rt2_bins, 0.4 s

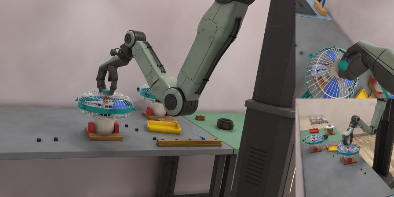R 633 -55 213, 0 0 -100, 100 -8 0, 41, tips 20 25 149, 31 84 150, 8 86 150, -14 49 80. Base. Camera -369 885 466, 62 -76 -20, -75 -65 12

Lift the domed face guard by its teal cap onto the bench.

0 128 128 128 128 128 128 204 129 138 126 127 123 127 128 121 126 128 128 126 128 128 128
